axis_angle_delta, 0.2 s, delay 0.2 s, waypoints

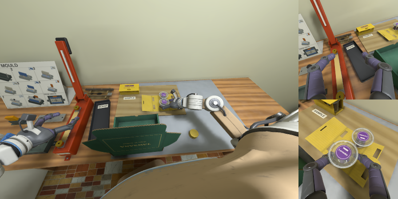R 436 -309 53, 68 19 -71, 26 -97 0, 49, tips 0 -45 146, 0 20 147. L 440 206 213, 76 -43 -49, -55 -82 -13, 70, tips 0 43 147, 0 -43 147. Base. Camera 89 -31 596, 59 -26 -76, -40 -91 0

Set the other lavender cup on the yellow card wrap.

right position: 0.0 -0.2 -0.2; gripper: 3.4; thumb: 0.0 0.7 -0.1; index: 0.0 -1.0 -0.3
left position: 0.0 0.0 0.0; rotation: -0.15 -0.28 -0.95 0.7; gripper: 7.0; index: 0.0 0.0 0.0
base: 0.0 0.0 0.0
